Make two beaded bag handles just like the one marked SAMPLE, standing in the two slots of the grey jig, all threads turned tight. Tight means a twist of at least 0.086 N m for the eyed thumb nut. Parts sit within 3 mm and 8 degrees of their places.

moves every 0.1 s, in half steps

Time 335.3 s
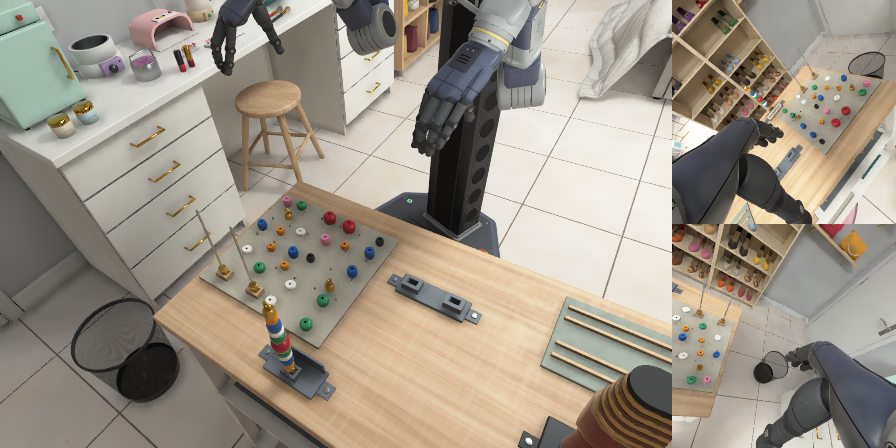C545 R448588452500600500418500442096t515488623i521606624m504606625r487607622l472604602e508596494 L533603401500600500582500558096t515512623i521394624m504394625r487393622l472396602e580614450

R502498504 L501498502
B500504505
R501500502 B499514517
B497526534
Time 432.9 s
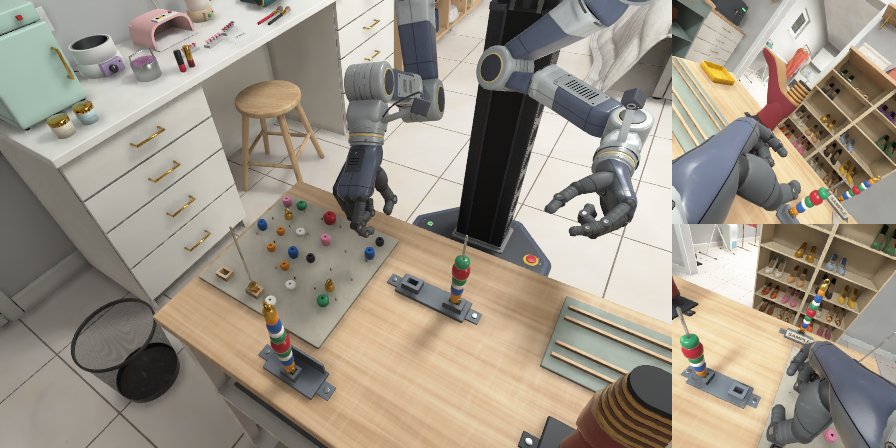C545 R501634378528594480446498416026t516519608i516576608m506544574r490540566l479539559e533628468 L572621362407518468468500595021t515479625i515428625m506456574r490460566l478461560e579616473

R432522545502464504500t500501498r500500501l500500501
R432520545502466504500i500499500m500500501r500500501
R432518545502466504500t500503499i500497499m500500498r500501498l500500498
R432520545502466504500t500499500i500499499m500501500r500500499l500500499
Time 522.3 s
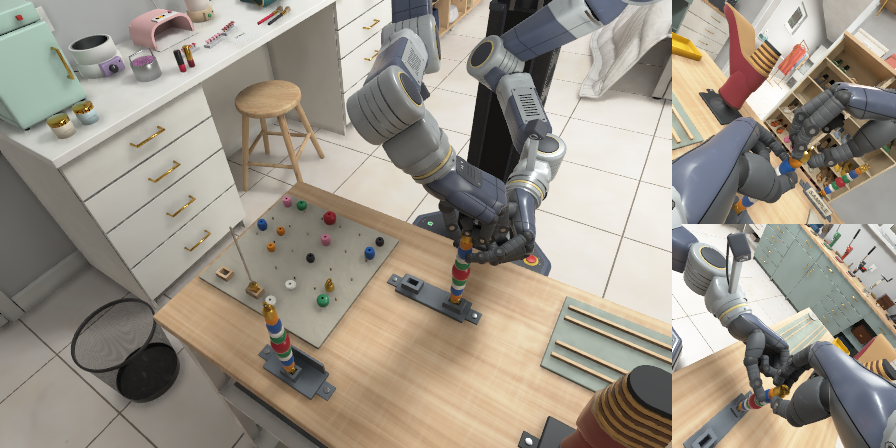C545 R533616353500600500598500478012t515532625i524559626m507560626r490541566l479539560e522579428 L534625353407518468468500595005t516467624i516438625m507455563r490457556l478459551e573612472

R501498502t500499500i500494500m499500500
Rt500503499i499498499m500498499
Rt501508497i499497498m500496498r500500499l500501499
Rt501512497i499496498m500495498r500500497l500500497
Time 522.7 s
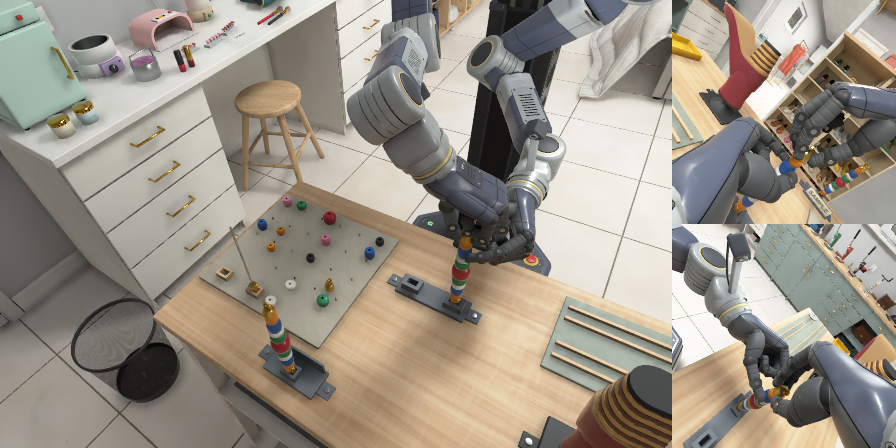C545 R533616353500600500598500478010t515533624i524557626m506559625r490541565l479539559e521579427 L534625353407518468468500595005t516467624i516438625m507455563r490457556l478459551e573612472

R501498502500516500500t501510497l501500497
R502498504500536500500r500500497l501500497
R502498504498560501500r500500497l501500497
R502498504498580501500t501510497i498494498m500494498r500500497
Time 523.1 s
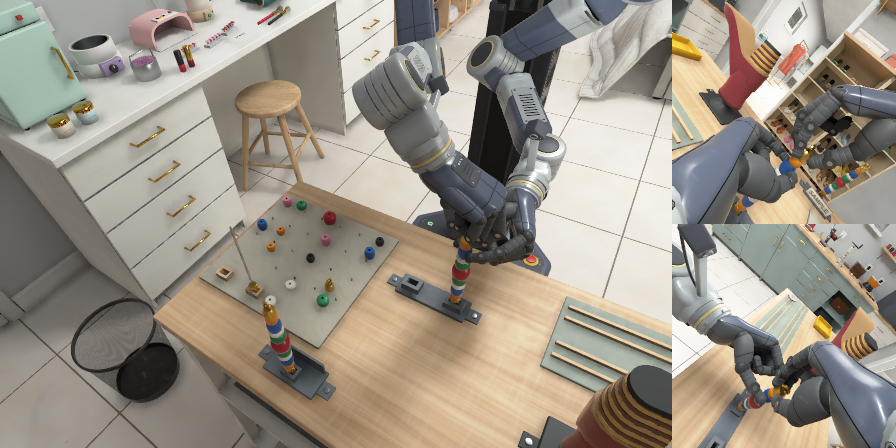C545 R533616353500600500584500445009t515534624i524557626m506559625r490540561l480539555e525591431 L534625353407518468468500595005t516467624i516438625m507455563r490457556l478459551e573612472

R502498504500590500500t502511497r500500497l500500498
R503498501500594500500t502512496i498493497m499493497r500500497l500500498e547558535
R503498501500594500500l500500498
R503498501500594500500r500501498l500501498
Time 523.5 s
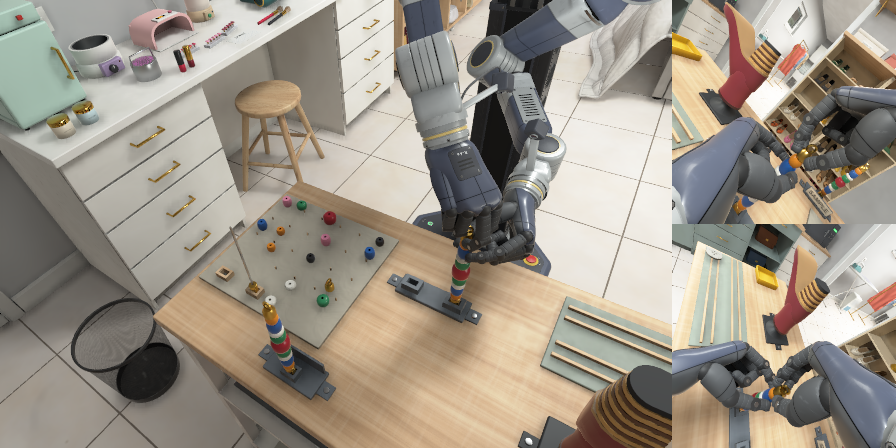C545 R533616353500600500527500404008t514534624i524557625m506559625r491540558l479539553e535605440 L534625353407518468468500595006t516467624i516438625m507455563r490457556l478459551e573612472

R501498502500594500500m500494497
R501498502500596500500
R503498501501596502500r499501499l500501499
R503498501501594502500
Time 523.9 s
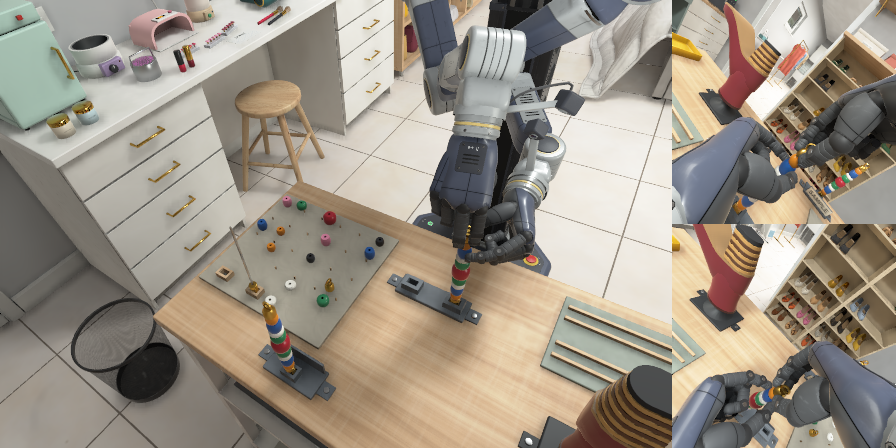C545 R533616353500600500456500410008t514534624i524557625m506559625r490541557l479541551e543607443 L534625353407518468468500595006t516467624i516438625m507455563r490457556l478459551e573612472

R503498501500594500500
R501498502500596500500t503512497r500501499l500501500 Lt501486496
R501498502501594502500
R501498502501590502500
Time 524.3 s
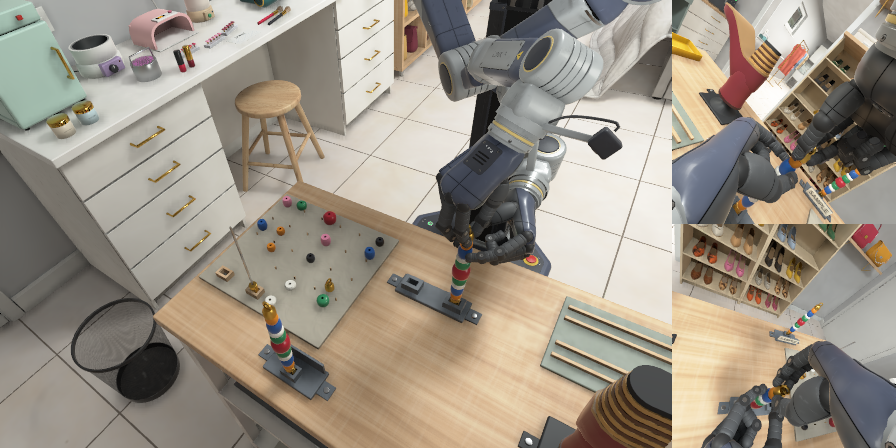C545 R534616353500600500408500462008t515534624i524557625m506559625r490542556l478542551e549597437 L535625353407518468468500595006t516467624i516438625m507455563r490457556l478459551e573612472

R501496502500578500500
R501498502500560500500
R500498504500540500500t501506498i499496499m500497499
Rt499500500i500499500m500499500
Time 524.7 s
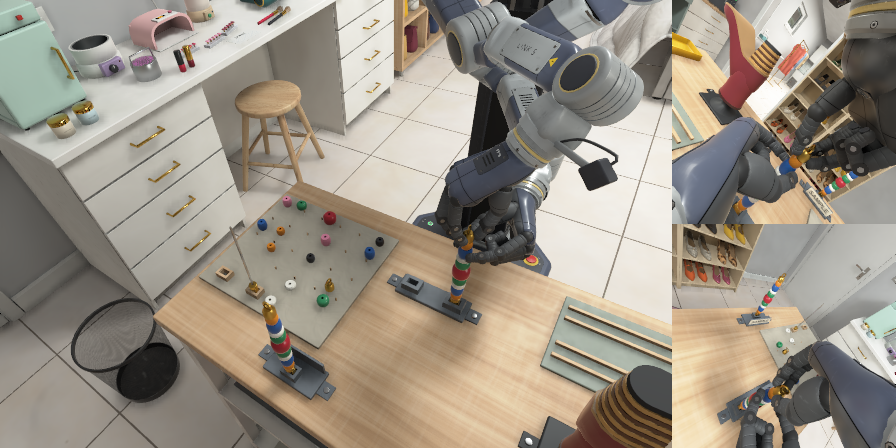C545 R534616353499600500400499501009t515534624i524558626m506559625r490542556l478542551e550579430 L535625353407518468468500595006t516467624i516438625m507455563r490457556l478459551e573612472

R500498504499504498500t500498500i500501500m500502500
R502498504t500497500i500503500m500503500
Rt500497500i500504500m500504500
Rt500496500i500507500m500505500r500499502l500499501
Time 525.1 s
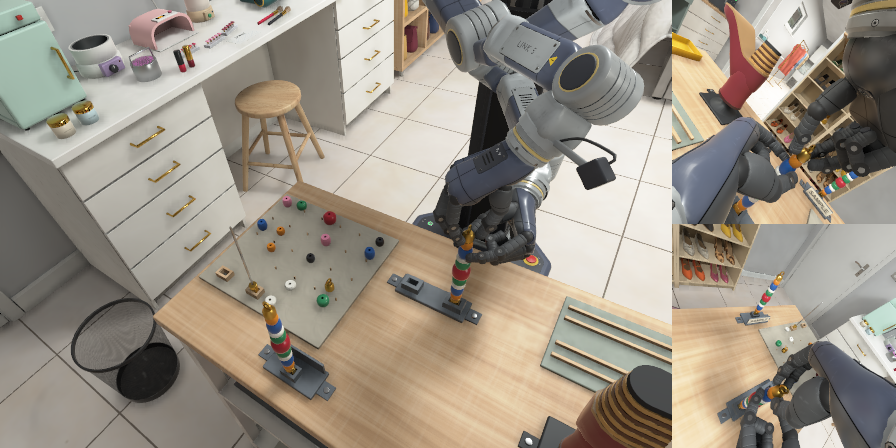C545 R534615353500600500400500501017t515530624i524561626m506563625r490542556l478542551e550578429 L535625353407518468468500595006t516467624i516438625m507455563r490457556l478459551e573612472

Rr500497503l500500503
Rr500499506l500499504
Rr500499504
Rr500500503l501498505
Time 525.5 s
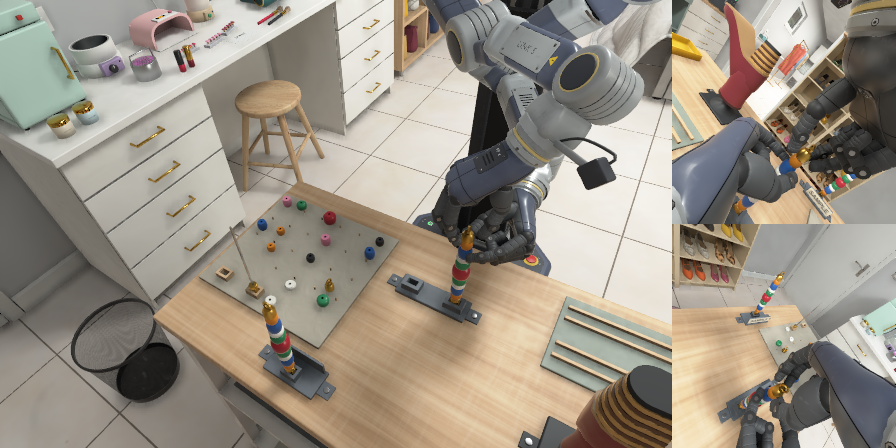C545 R534615353500600500400500501023t515528624i524566626m506566625r490540562l478541555e550578429 L535625353407518468468500595006t516467624i516438625m507455563r490457556l478459551e573612472

Rr500500502l501498503
Rr500500502l501499503
Rr500500502
Rr500500502
Rr500500502l500500501
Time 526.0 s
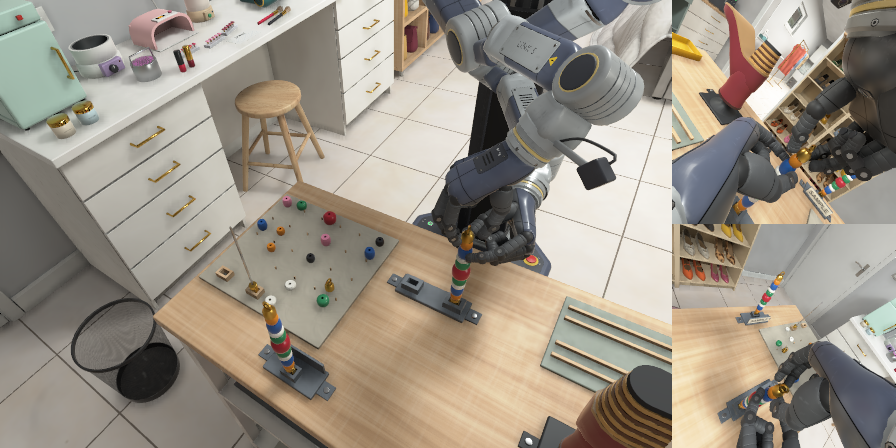C545 R534615353500600500400500501023t515528624i524566626m506566625r490540565l479539559e550578429 L535625353407518468468500595006t516467624i516438625m507455563r490457556l478459551e573612472

R499498503500488500500
R499498503500470500500
R499500503500448500500
R499500503500428500500
